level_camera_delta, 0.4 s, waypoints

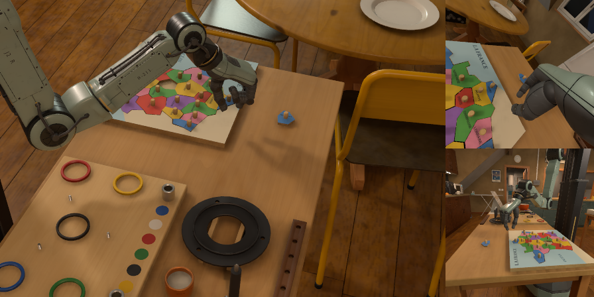R 62 947 1169, -1 100 0, 96 1 29, 9, tips 20 36 149, 21 77 150, 8 52 89, -14 48 79. Base. Camera 1019, 3 68 73, 100 -4 0

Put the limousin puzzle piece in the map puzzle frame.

R635510529500506498499t500499500i500501500m500500500r500501499 B500500500
